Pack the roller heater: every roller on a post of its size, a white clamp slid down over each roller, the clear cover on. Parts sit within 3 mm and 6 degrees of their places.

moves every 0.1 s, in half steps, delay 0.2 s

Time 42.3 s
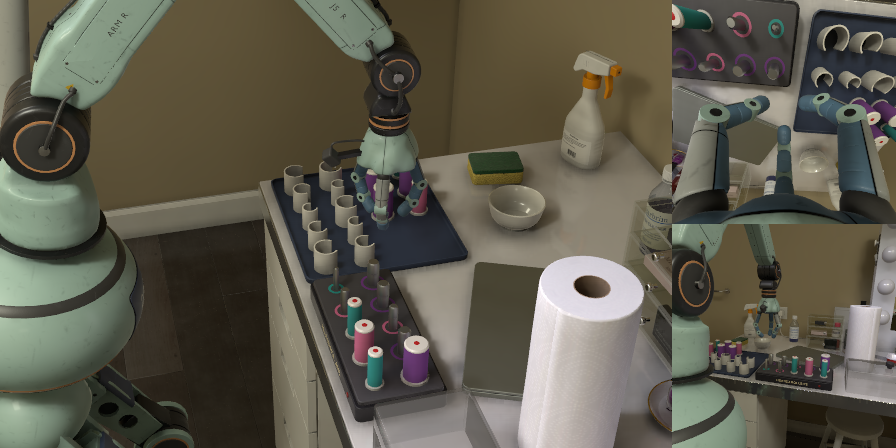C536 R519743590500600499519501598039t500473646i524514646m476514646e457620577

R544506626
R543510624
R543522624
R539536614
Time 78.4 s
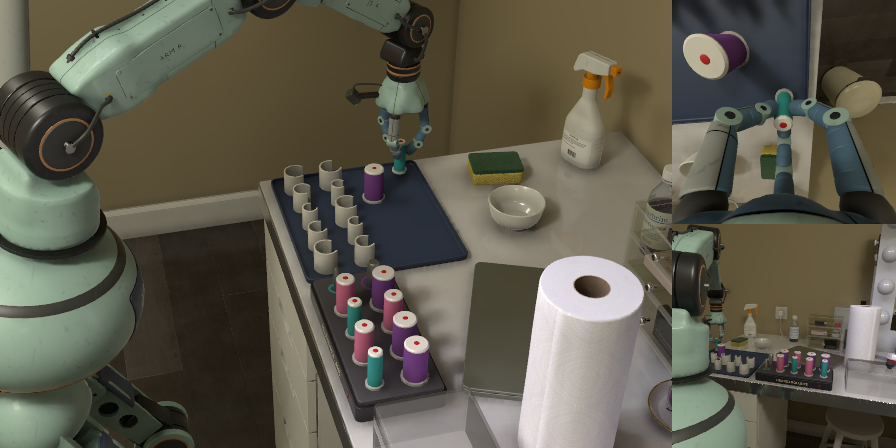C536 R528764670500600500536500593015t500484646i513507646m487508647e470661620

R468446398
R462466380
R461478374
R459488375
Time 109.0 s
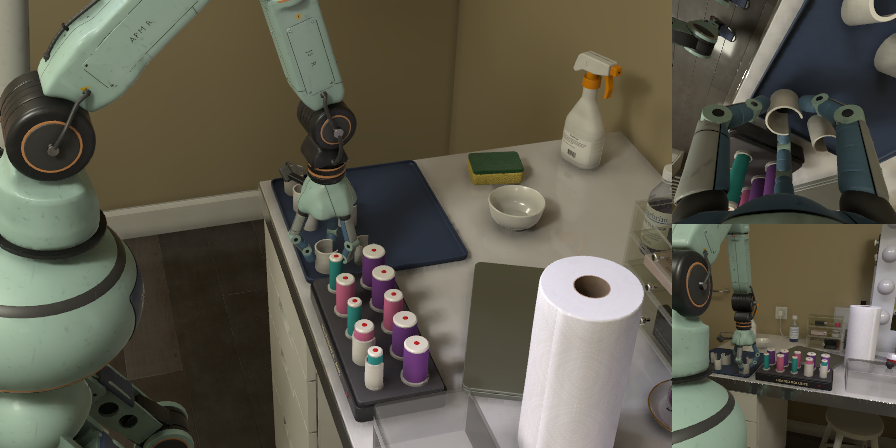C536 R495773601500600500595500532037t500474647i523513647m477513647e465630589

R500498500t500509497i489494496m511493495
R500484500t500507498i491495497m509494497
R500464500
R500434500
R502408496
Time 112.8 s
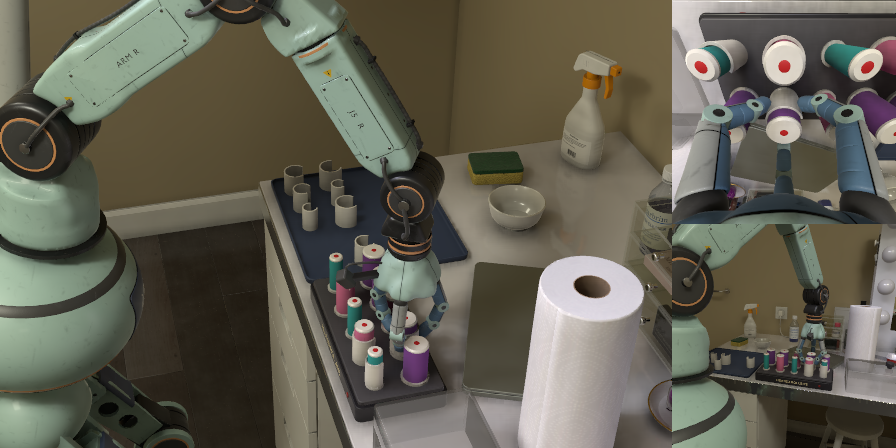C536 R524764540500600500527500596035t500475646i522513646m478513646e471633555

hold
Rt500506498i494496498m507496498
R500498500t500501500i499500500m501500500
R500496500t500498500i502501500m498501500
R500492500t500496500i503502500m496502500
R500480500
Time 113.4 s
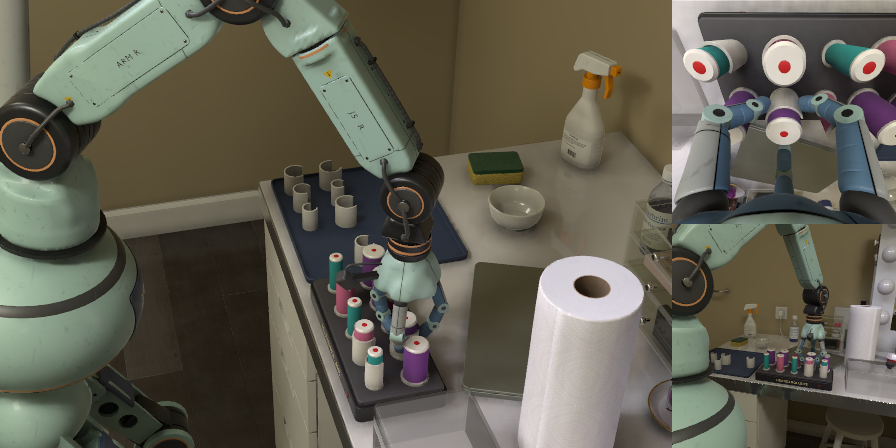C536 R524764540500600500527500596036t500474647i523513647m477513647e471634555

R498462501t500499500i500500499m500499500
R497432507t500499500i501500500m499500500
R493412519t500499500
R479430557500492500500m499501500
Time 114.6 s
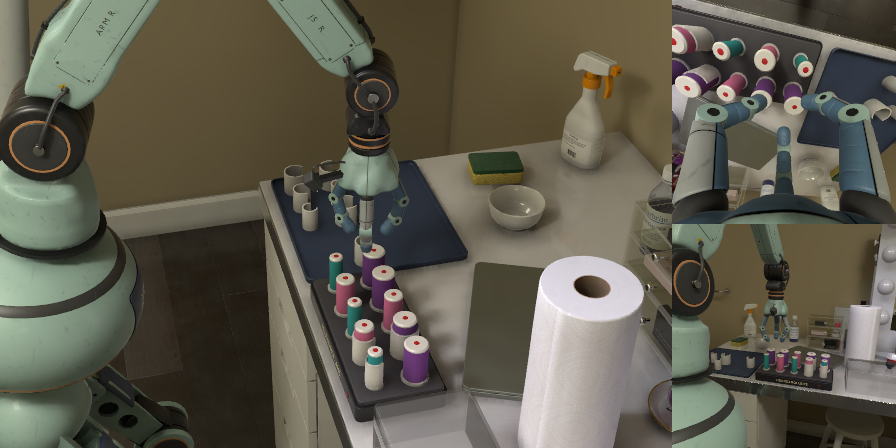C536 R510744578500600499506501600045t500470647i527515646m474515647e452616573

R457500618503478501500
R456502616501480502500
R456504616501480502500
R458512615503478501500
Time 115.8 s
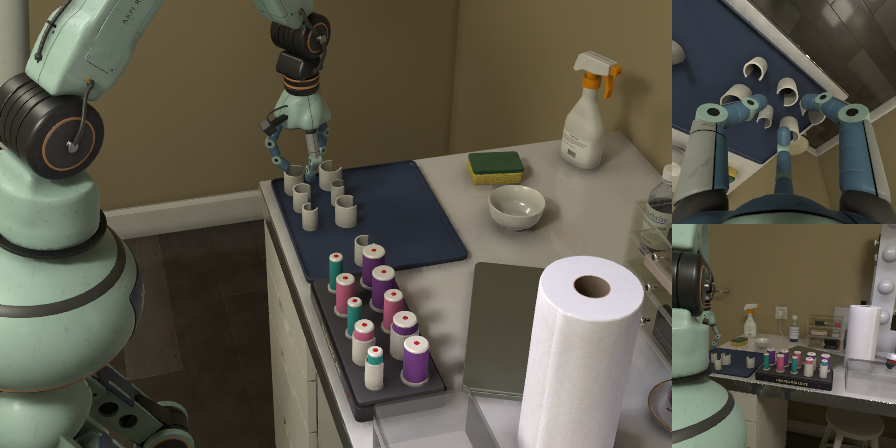C536 R484759644500600499461501592045t500470647i527515646m474515647e451626607

hold
hold
hold
hold
R500514500500498500500
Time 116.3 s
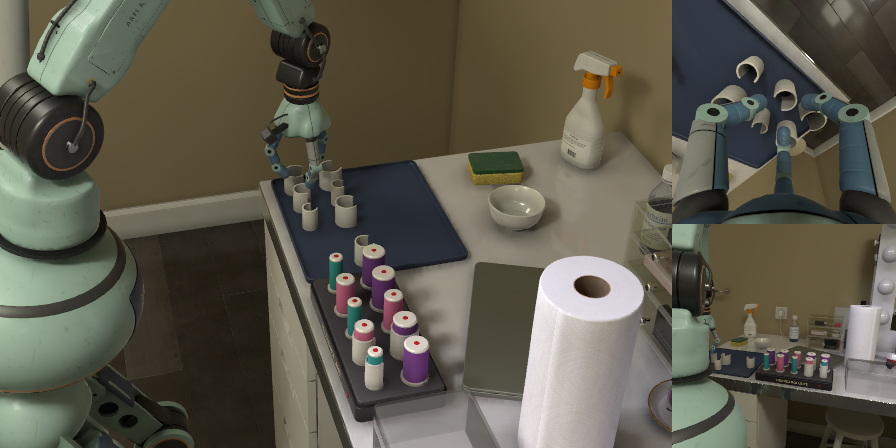C536 R484762644500600500460500591045t500470647i527515646m474515647e452627608

R497530499
R497544499500498500500
R497546499t500505500i496498500m505498500
R500534500
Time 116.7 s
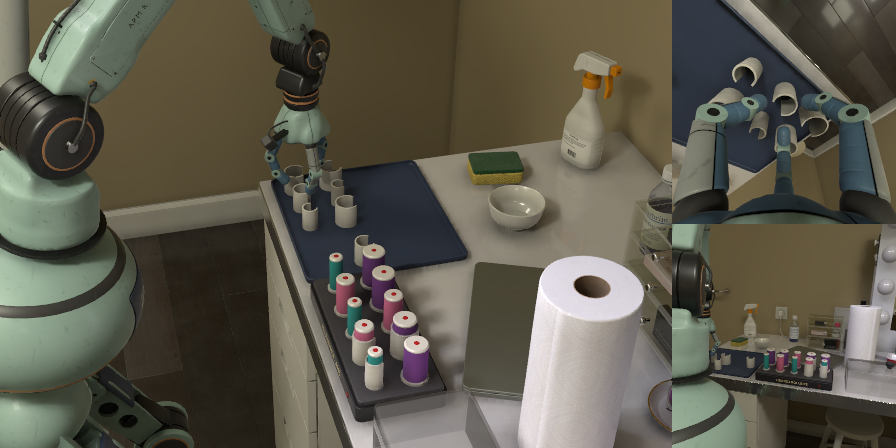C536 R484766644500600500459500591045t500470647i527515646m474515647e453629609

R500518500t500505500m505497500
R500508500t500505500i496498500m505497500
Rt500505500i496498500m504497500
R500500500t500505500i496498500m505497500
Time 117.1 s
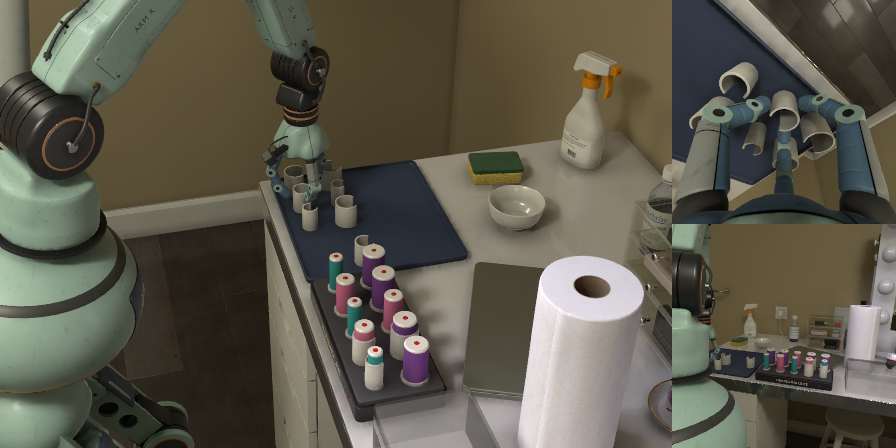C536 R484773644500600500458500591035t500475647i523513646m478513647e456634612

Rt500501500i500499500m502499500
Rt500505498i495497498m507496497
Rt500509496i489494495m512493494
Rt500508496i490494495m510493494
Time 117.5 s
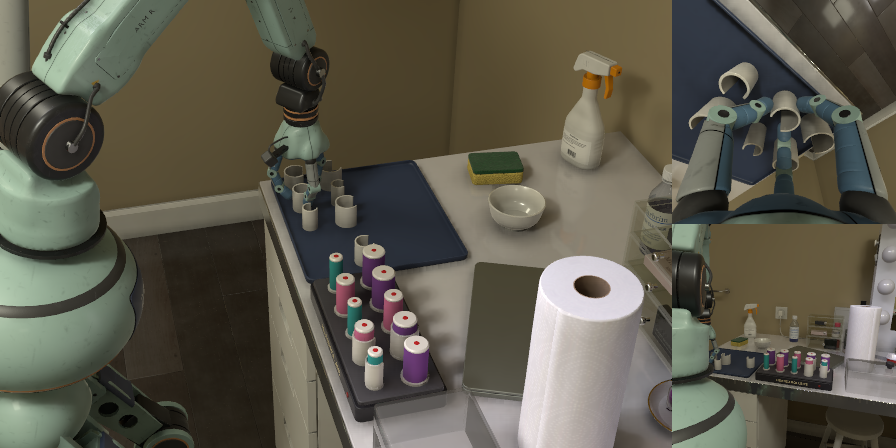C536 R484773644500600500458500591031t500477647i521512647m480512648e456634612

Rm509494495
R500498500
R500482500t500508497i491495496m510494496
R501460497
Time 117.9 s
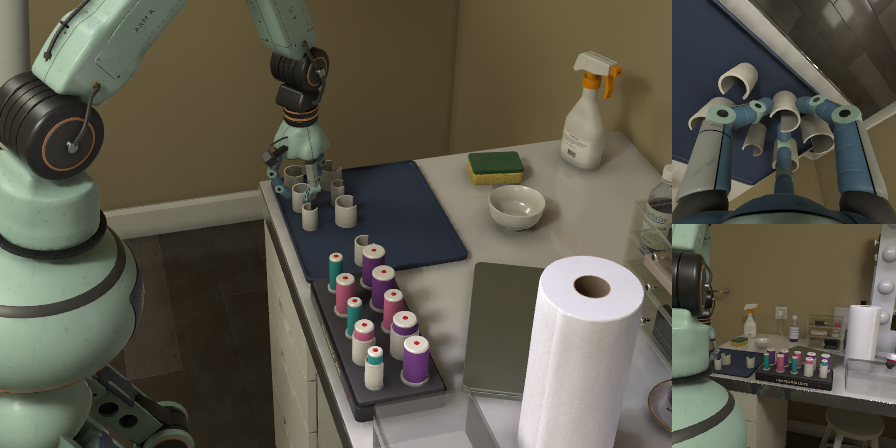C536 R484773644500600500458500591029t500478646i520512646m481511646e456634612

R504428484500496500500i490495496m510494495
R509406464500494500500t500509497
R516408434500492500500t500509496i489494495m511493494
R521424408498490501500t500510496i488493495m513492494
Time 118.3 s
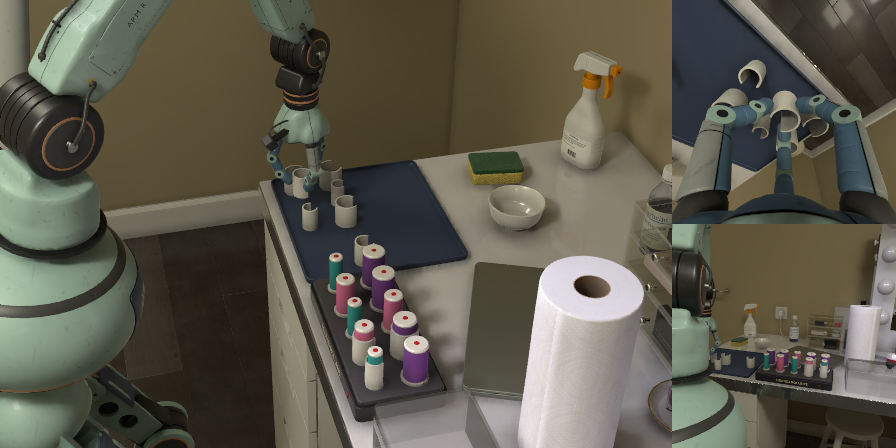C536 R484761642500600500457500590029t500478646i520512646m481511646e453628608

R526446388498490501500t500511496
R528466377498490501500i487493495
R531484374500490500500
R529494375500488500500
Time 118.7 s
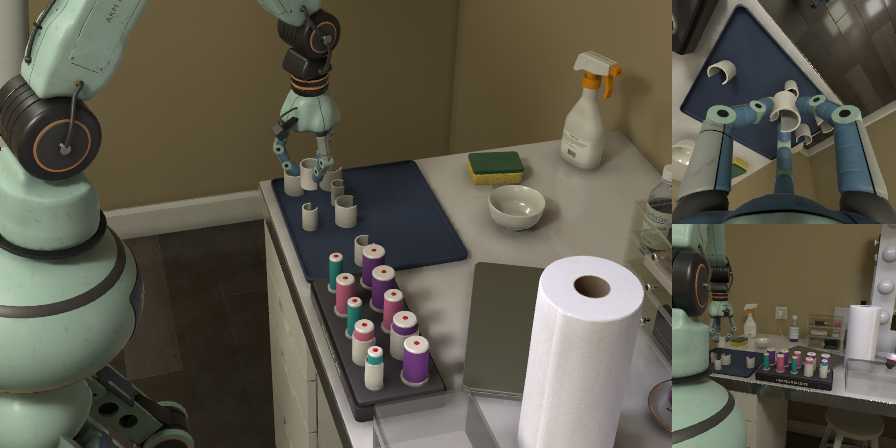C536 R489746620500600500450500587028t500479646i520512646m482511646e446616592

R530498372498488501500
R529500370498490501500
R530502372497490499500
R531502374497490499500
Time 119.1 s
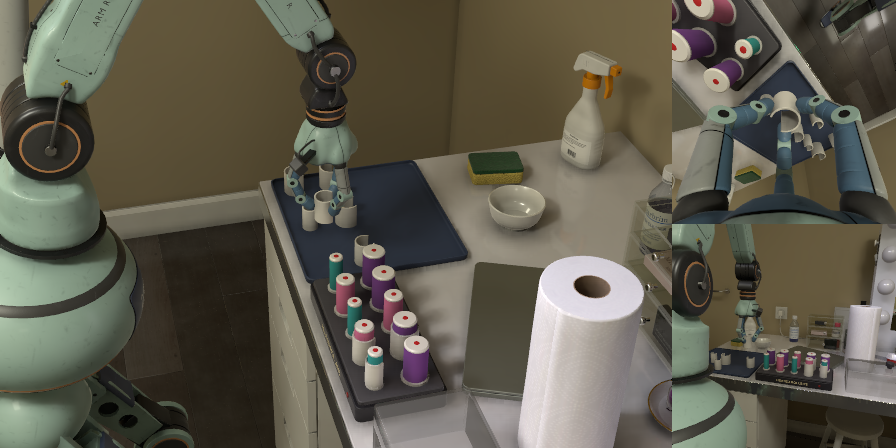C536 R496745593500600501443499582028t500479646i520512646m481511646e445612580

R526502393497490499500
R520502418497492499500
R511500453
R505500481
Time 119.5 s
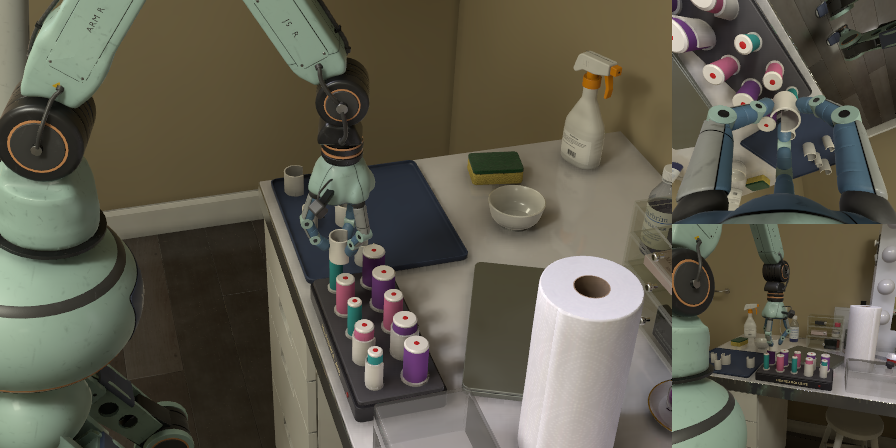C536 R501745568500600501437499578028t500479646i520512646m481511646e448613570

hold
hold
hold
hold
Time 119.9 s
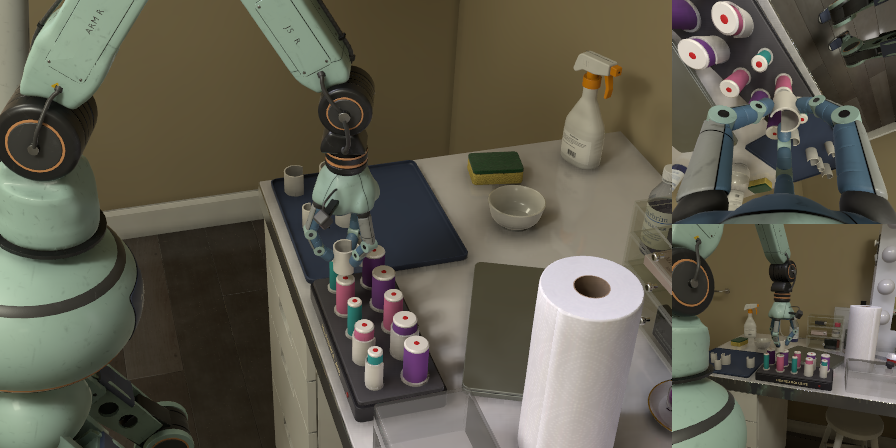C536 R503745564500600500437500577028t500479646i520512646m481511646e449614568

hold
R501508497
R502514496
R503522498
R502530499
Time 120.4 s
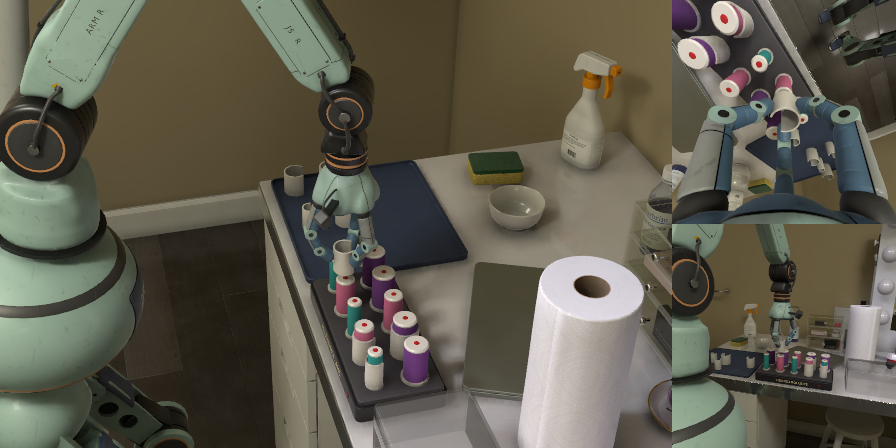C536 R503745564500600499437500577028t500479646i520512646m481511646e449614568

R500540500
R500546500
R500546500
R500540500
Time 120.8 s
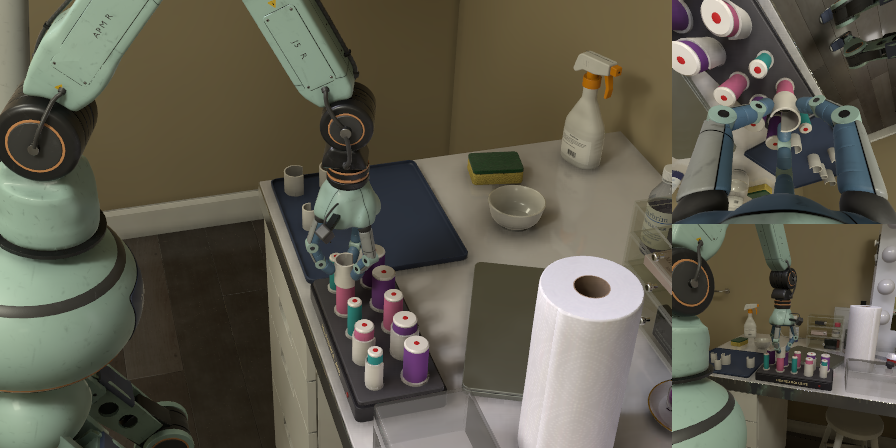C536 R503752563500600499437500578028t500479646i520512646m481511646e454617567

R498534501
R500528500
R500520500
R500512500
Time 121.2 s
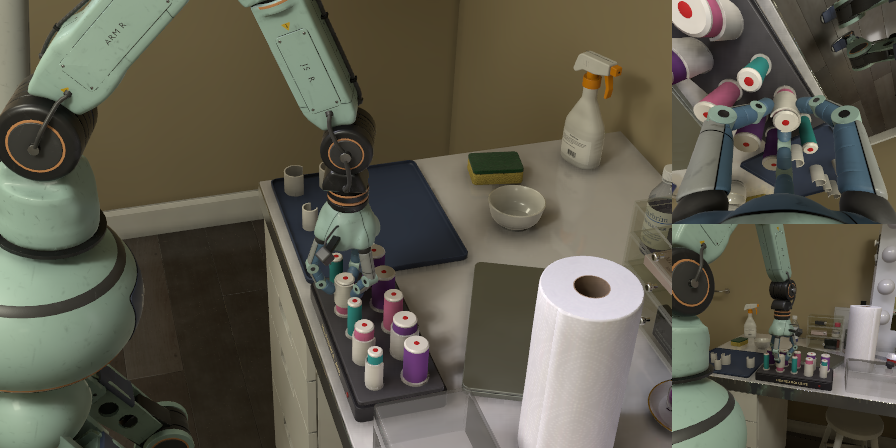C536 R503761563500600499437500578028t500479646i520512646m481511646e461622567

Ri487493493
hold
hold
R500498500t500508497i490494496m510493496
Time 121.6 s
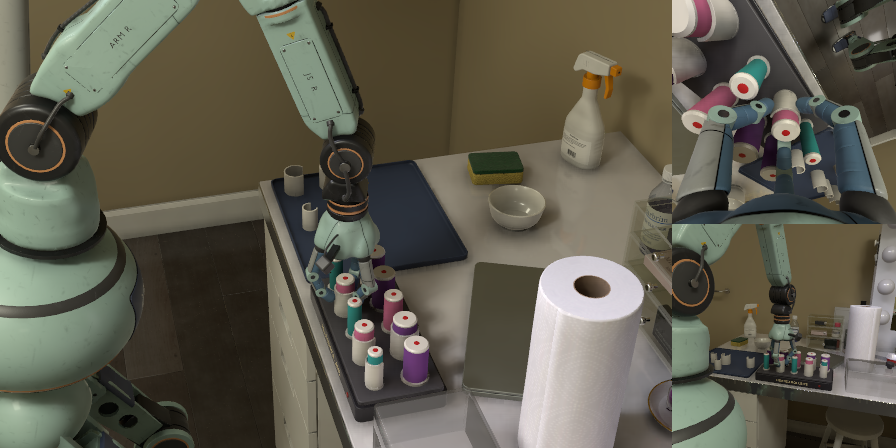C536 R503764563500600499437500578028t500479646i520512646m481511646e463624567

Rt500503499i497498499m503498499
R498496501t500499500i501500500m499501500
R498492501i501500500
R500480500t500497500i502501500m498501500
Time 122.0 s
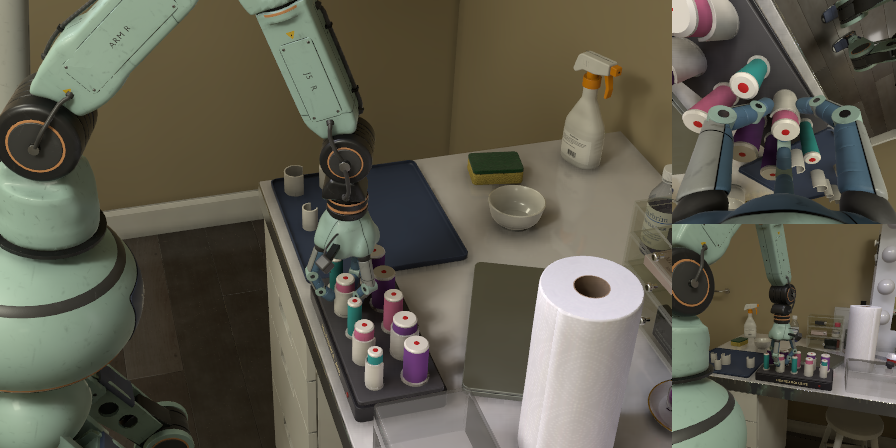C536 R503764563500600499437500578029t500478647i520512646m481511647e463624567

R498464501t500496500i503502500m497502500
R499438510t500489500i510506500m491505500
R501422525i507504501
R504440563t500494500
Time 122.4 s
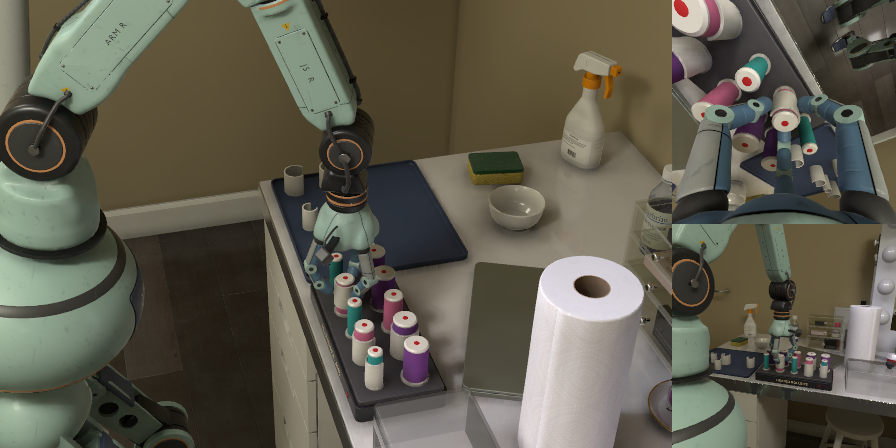C536 R503759563500600499437501578035t500475647i523513646m479513647e459621567

R503470601501502502500i501500500
R503488620501504502500
R504496622502504499500
R502500623502504499500
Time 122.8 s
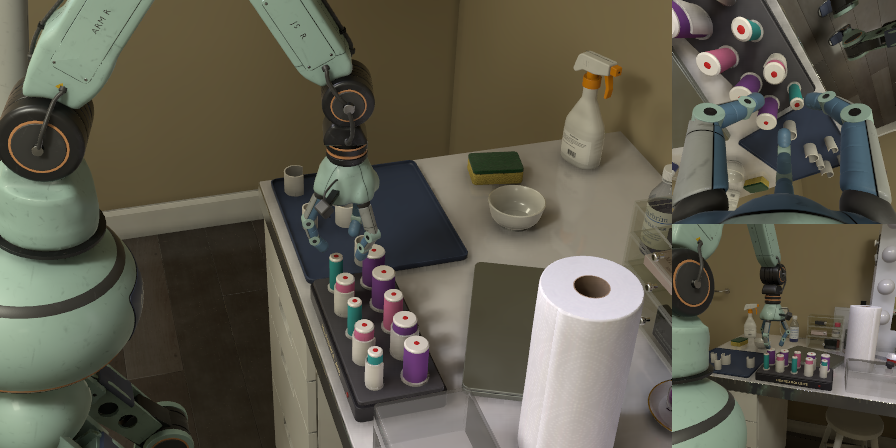C536 R503747577500600499437500578052t500466647i529517647m471517647e450615573

R502502623501504502500
R505510623501504502500
R505518619502504499500
R503534613502504499500
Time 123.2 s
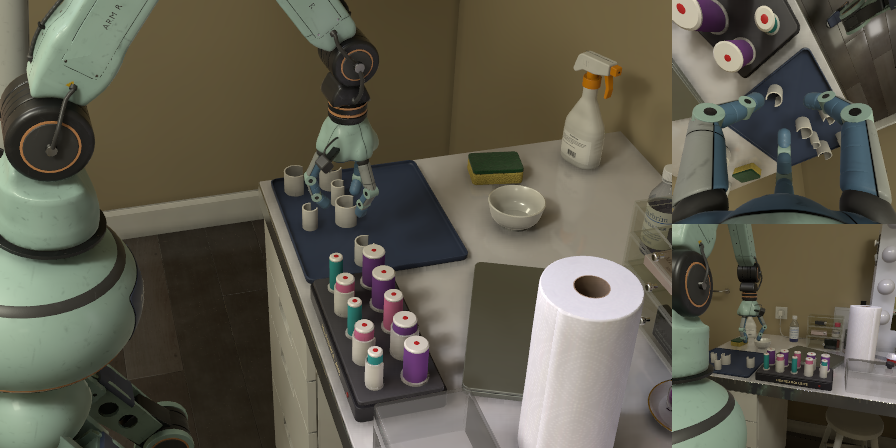C536 R503746603500600499440501580052t500466647i529517646m470517647e451617584

R501548602503504501500
R502558572503504501500
R502560541
R500540516502502499500
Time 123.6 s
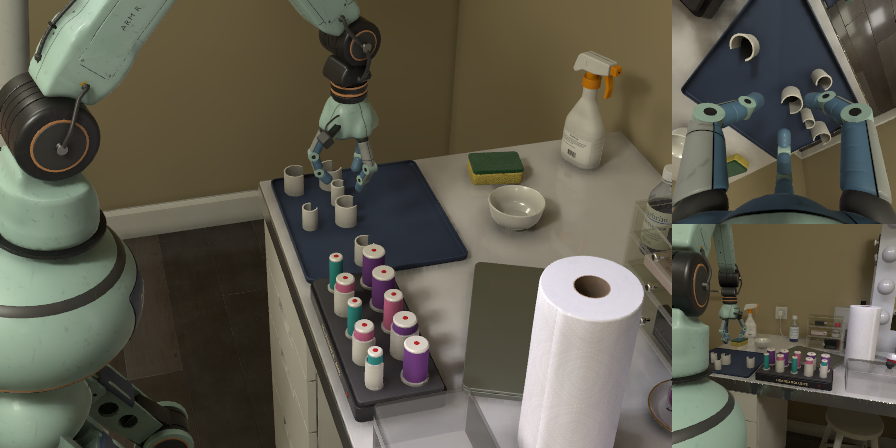C536 R504753628500600499442500582052t500466647i529517646m470517647e456625597

R499518503
hold
hold
hold
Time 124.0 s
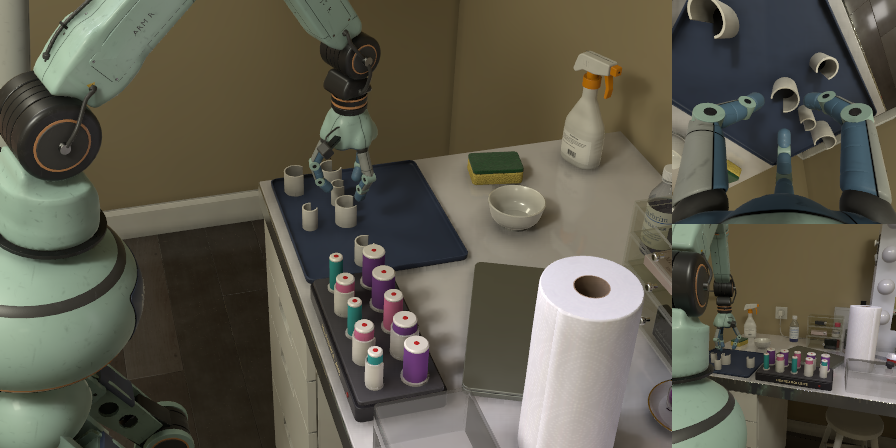C536 R504762634500600500444500583052t500466647i529517646m470517647e460631602

hold
hold
R498516501
R498532501
R498544501
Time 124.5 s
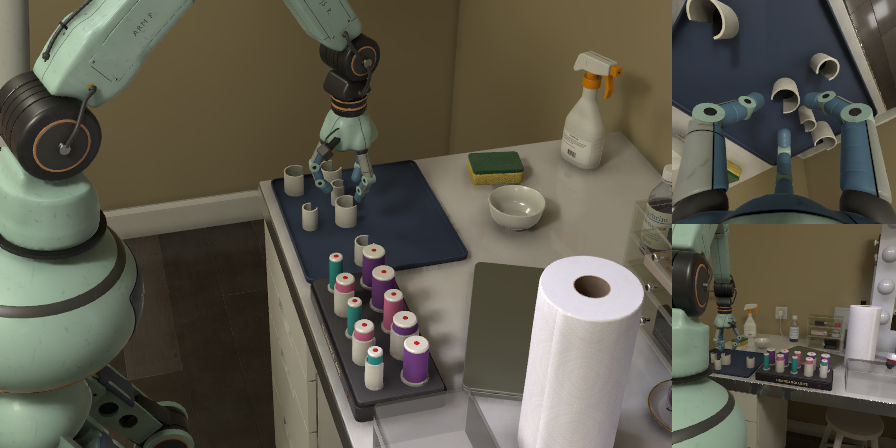C536 R504762634500600500444500583052t500466647i529517646m470517647e460631601

R500546500t500506500i496498500m505497500
R499536498
R500520500t500506500i496498500m505497500
R500508500t500506500i496498500m505497500
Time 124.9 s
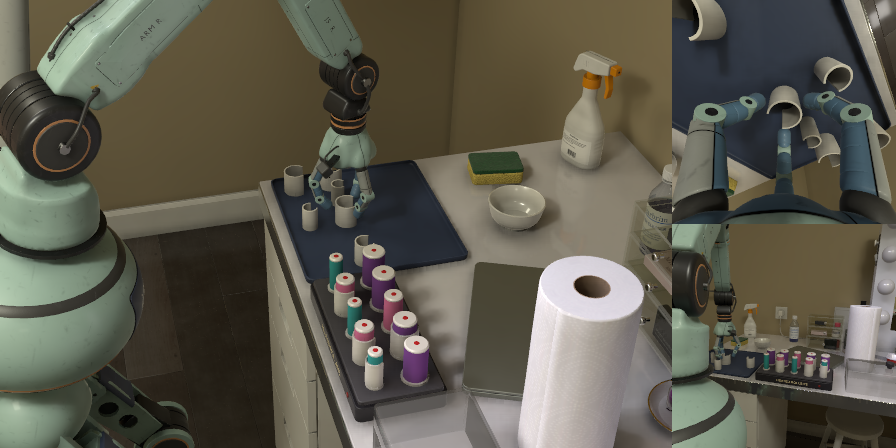C536 R503771634500600500444500583047t500469647i528516646m472516647e464636604

Rt500506500i496498500m505497500
Rt500506500i496498500m505497500
Rt500503498i497498499m504497498
Rt500507496i492495496m509494495
Rt500511495i486492494m514491493
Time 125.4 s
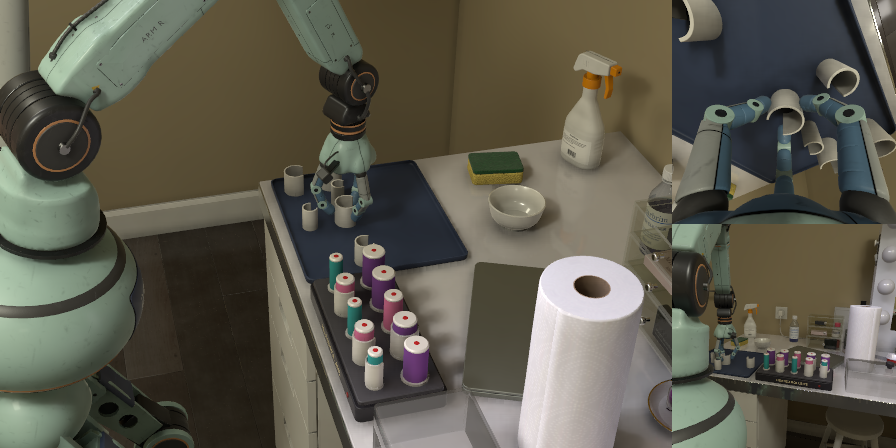C536 R504773634500600500444500583037t500475648i524514647m477514648e465638605

R500498500i486492494m514492493
R500482500t500511496m514492494
R499460498
R503428489500502500500
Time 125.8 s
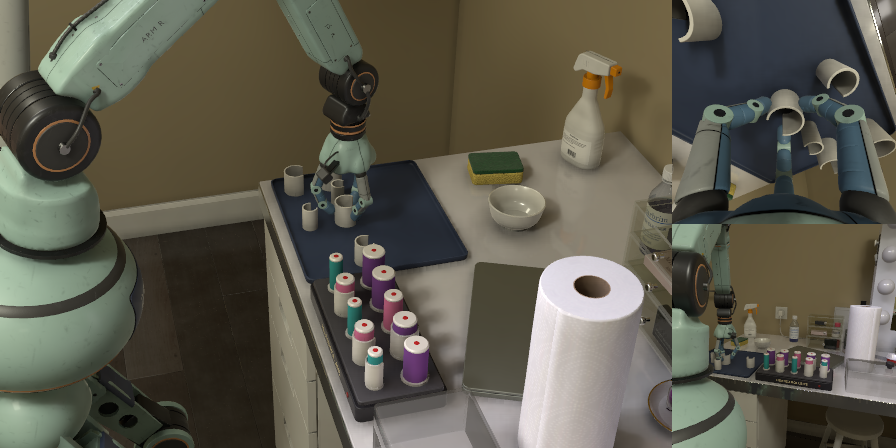C536 R503773634500600500444500583035t500476646i523514646m478513646e465638605

R507402473500504500500
R512400443500506500500
R518418414500508500500
R525446391498508501500
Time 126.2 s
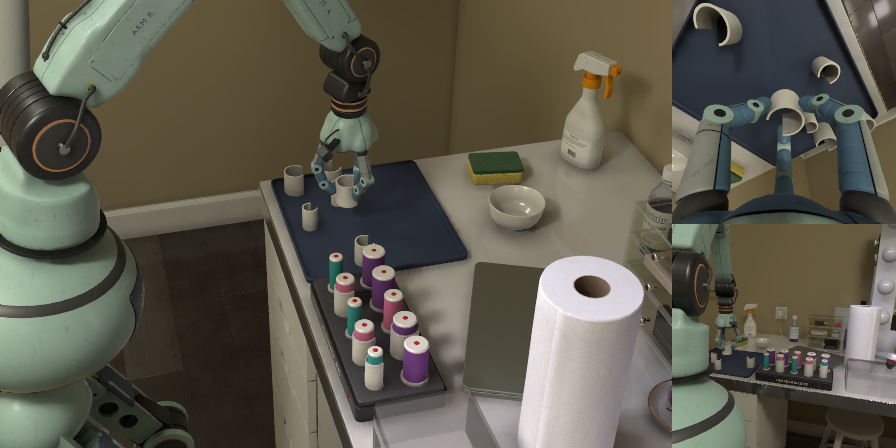C536 R504758631500600500445500583035t500476646i523514646m478513646e459628599

R528470380498508501500
R529490375498508501500
R528498373498510501500
R528500373498508501500
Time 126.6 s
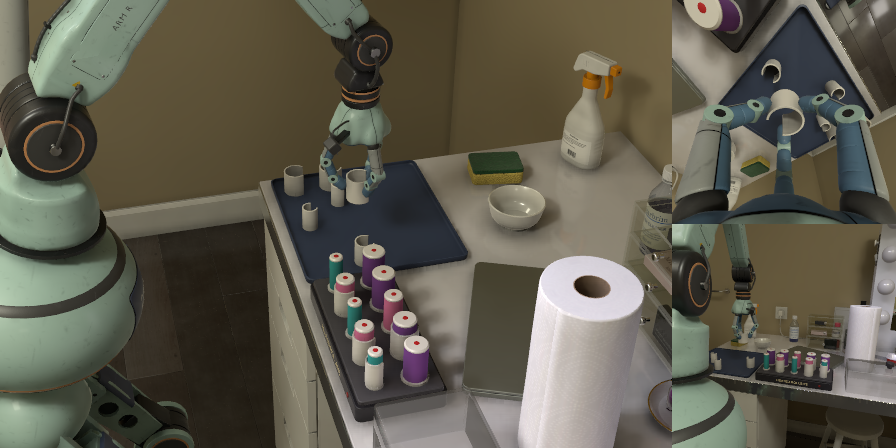C536 R509745609500600500450500586035t500476646i523514646m478513646e454619586

R528500373500508500500
R528502373499508498500
R528500373497508499500
R529500375498508501500
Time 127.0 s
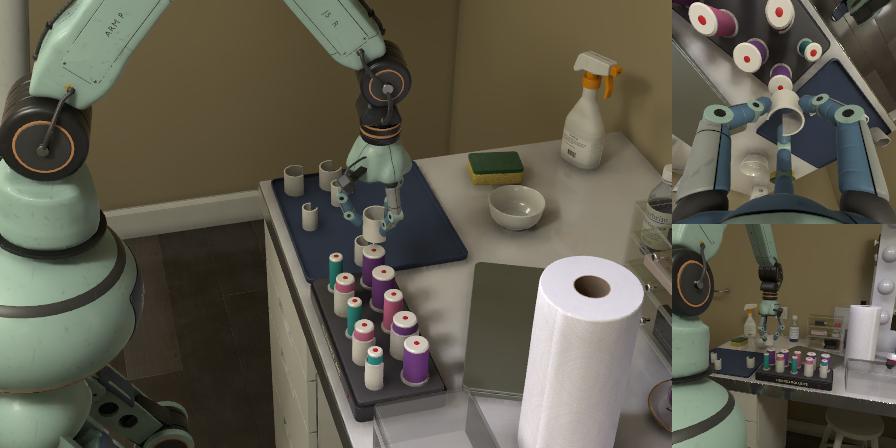C536 R515745581500600501455499590035t500476646i523514646m478513646e456619574

R528502373498510501500
R530502372497508499500
R528500377499508498500
R523500395499508498500
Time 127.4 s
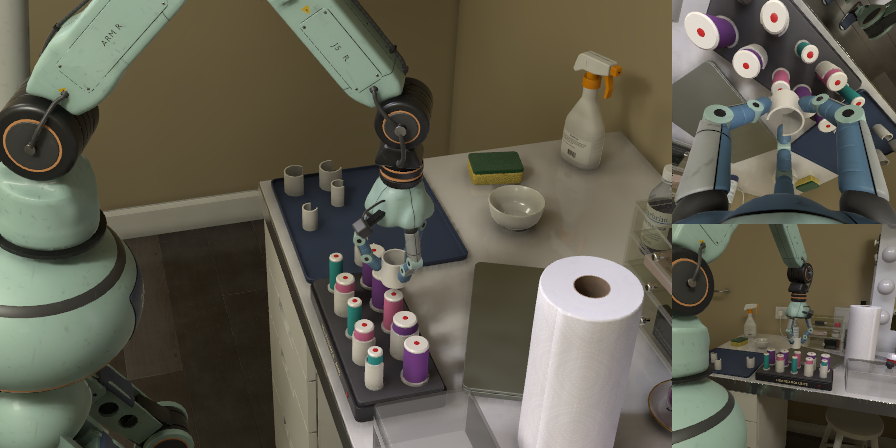C536 R522745553499600501462499592035t500476646i523514646m478513646e460622563

R517500417497506499500
R511500453i488491494m514493494
R506500482
hold
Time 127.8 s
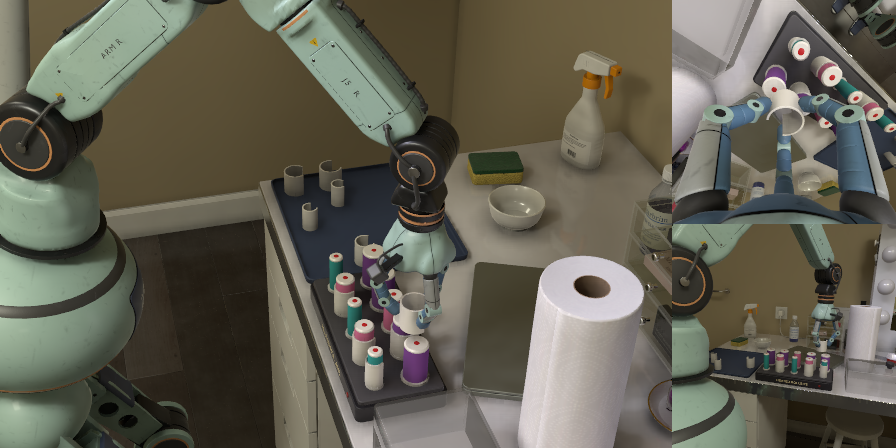C536 R527745530500600501466499594035t500476646i523514646m478513646e464627552

R500500500t500508497i491495496m510495496
hold
hold
Rm509494496
hold
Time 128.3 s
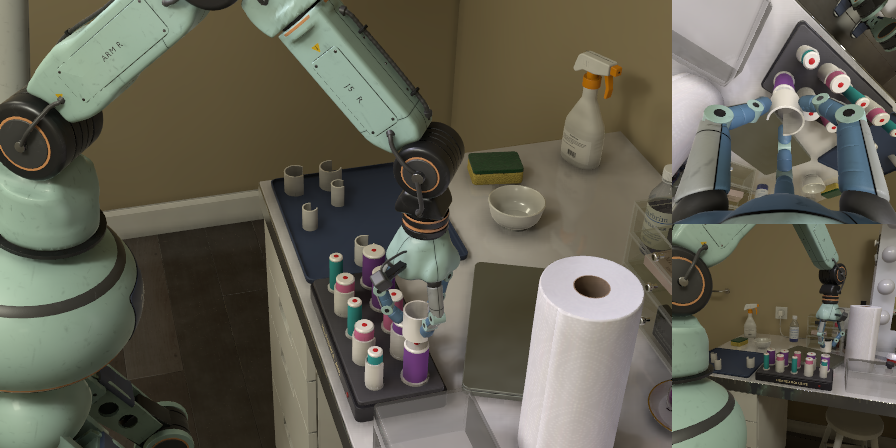C536 R527745527500600500467500594036t500476646i524514646m478514646e464627551

hold
R501506497
R500514496
R501522497
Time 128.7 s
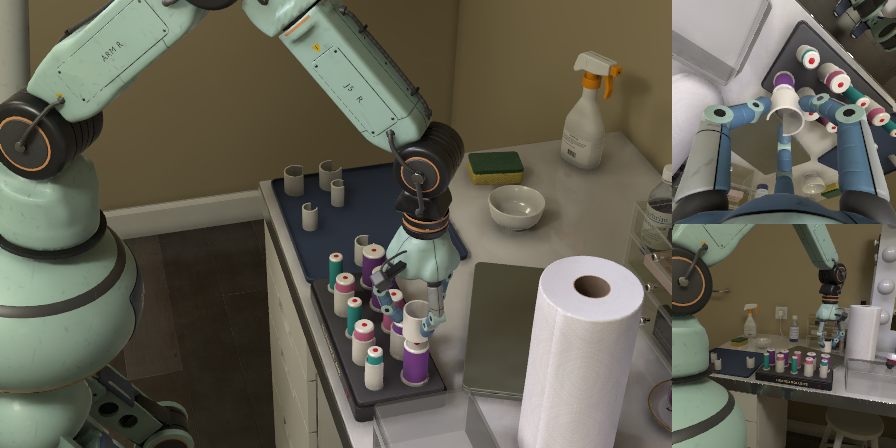C536 R527745527500600500467500594036t500476646i524514646m478513646e464627551

R500530500
R500540500
R500548500
R500548500
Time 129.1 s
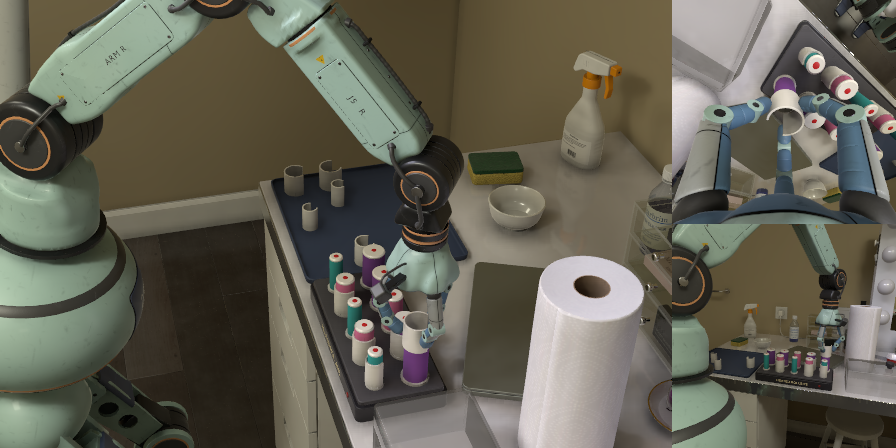C536 R527751527500600500467500594036t500476646i524514646m478513646e466630550

R500540500
R500534500
R500530500
R500520500
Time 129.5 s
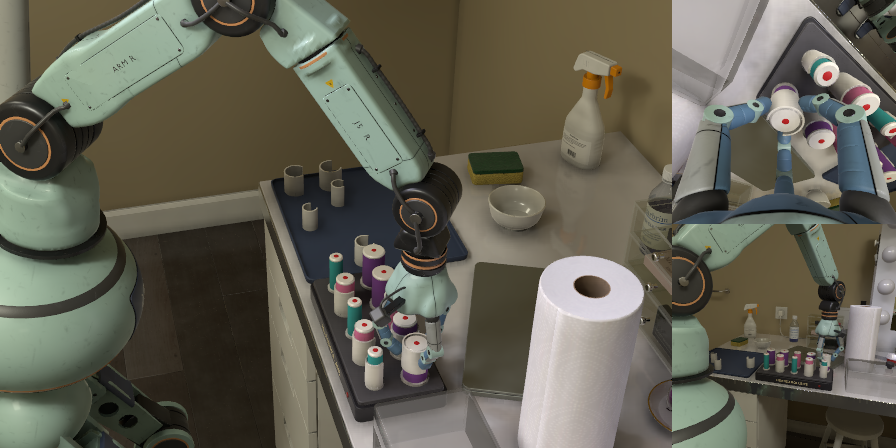C536 R527760527500600500467500594036t500476646i524514646m478513646e471635549

R500510500
hold
hold
hold
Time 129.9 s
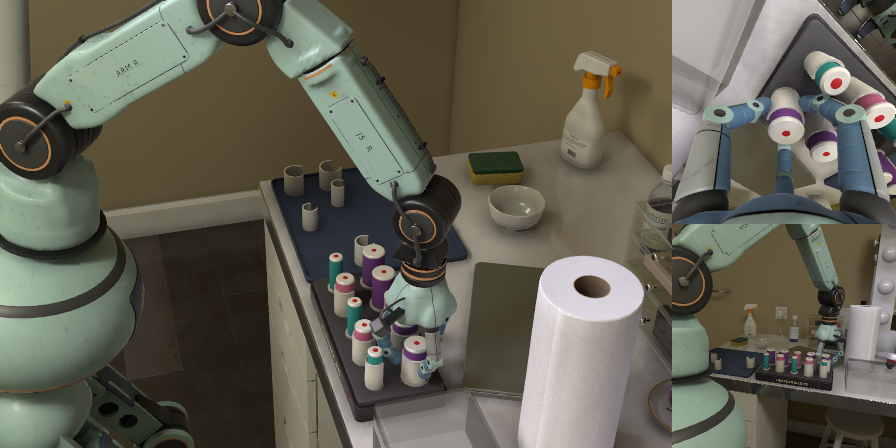C536 R528764527500600500467500594036t500476646i524514646m478513646e472637548

Rt500504499i495497499m505497499
R498498501t500499500i499500500m501500500
R497494502t500498500i502501500m498501500
R497492502t500496500i504502500m497502500
R498480501t500492500i506503500m494503500
R500462500
R499434505t500496500i502501500
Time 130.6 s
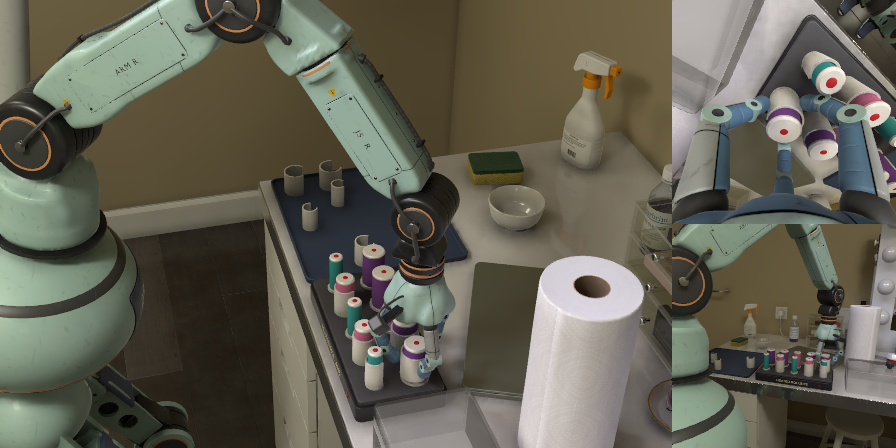C536 R527763527500600500467500594040t500473647i525515646m476514647e472637548

R494416520t500505500i496498500m504497500
R487434559501498502500i496498500
R480464599501496502500t500505500i496498500
R476484618500494500500i499500500m502499499
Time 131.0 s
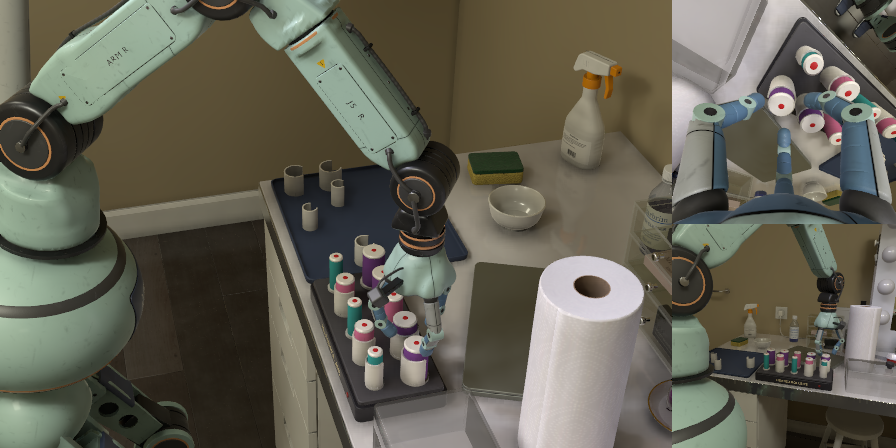C536 R526750529500600500467501594050t500468647i529517646m472516647e466629551

R473492622500492500500t500505499i495497499m506497498
R473498622503492501500t500501500i498499500m501500500
R473500622503494501500
R473500622500494500500t500498500
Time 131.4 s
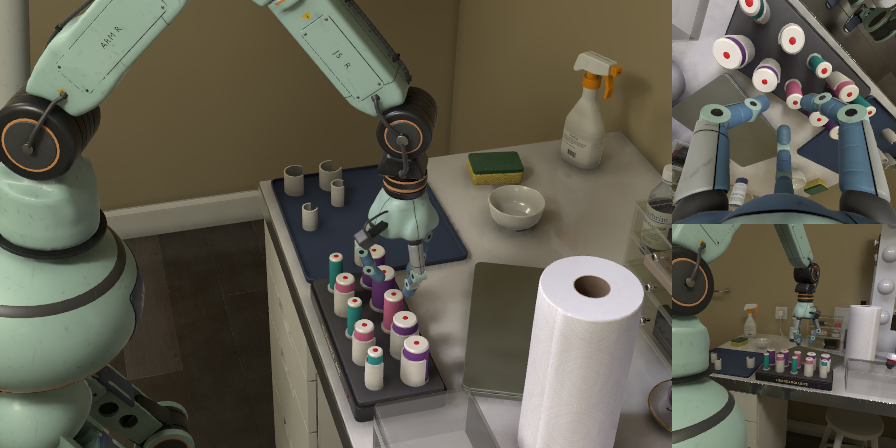C536 R521745553500600499463501593039t500473647i525515646m477513646e460621563

R474500619500492500500
R474500619503492501500
R476500618503494501500
R475500621501494502500
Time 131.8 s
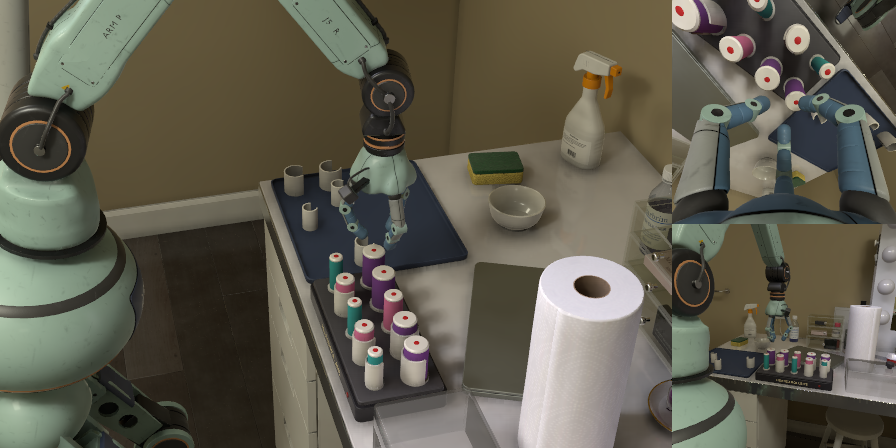C536 R515745579500600499458501591038t500473646i524514646m477513647e456619574

R475500621501492502500
R474502623502492499500
R475504621502494499500
R474510619503494501500
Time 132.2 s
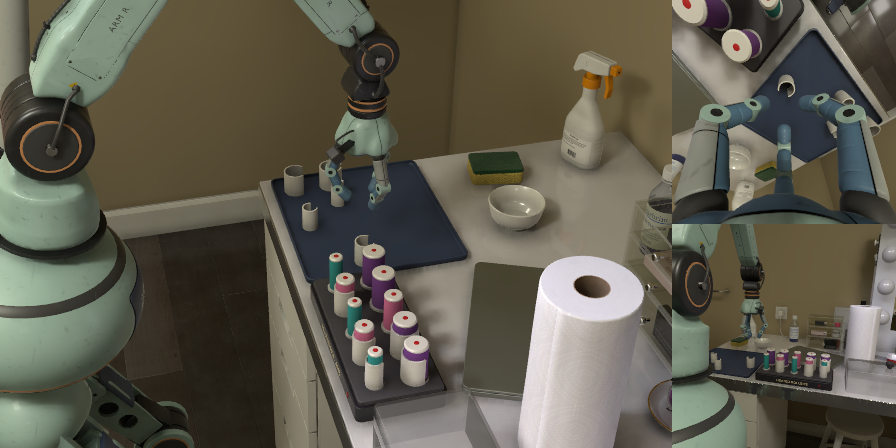C536 R510745606500600499453501588038t500473646i524514646m477513647e454619585

R475518616501494502500
R477536612501492502500
R480552599502492499500
R484562570502494499500
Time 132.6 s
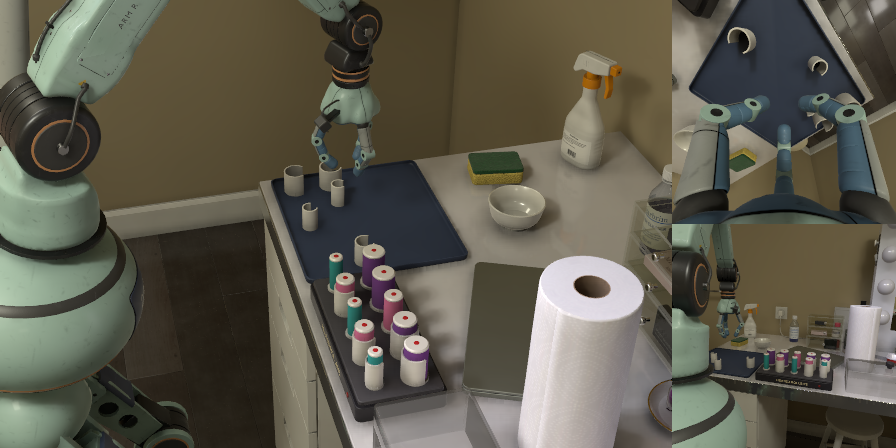C536 R504747632500600499449501586038t500473646i524514646m477513647e454623597

R492560537
R498542513503498501500
R499518503
hold
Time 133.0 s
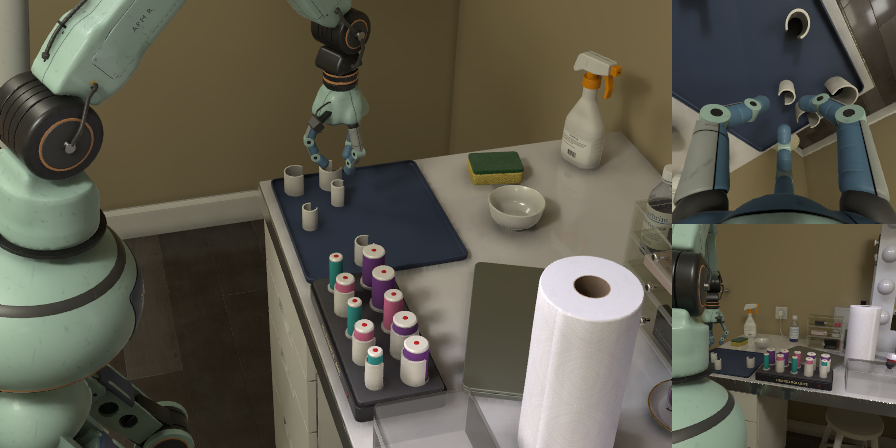C536 R500759648500600499445501584038t500473646i524514646m477513647e457632608

hold
hold
hold
hold
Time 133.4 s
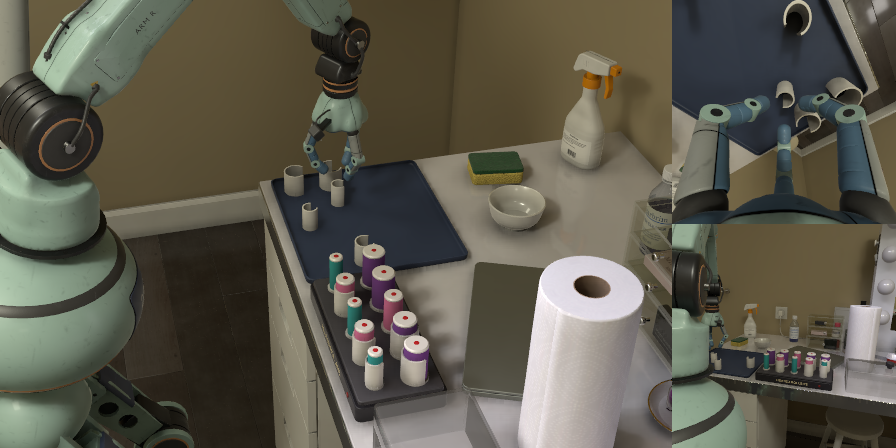C536 R500761648500600500445500583038t500473646i524514646m477513647e458633609

R499516498
R496534498
R496546498
R497548499t500504500i496498500m504497500
R500536500
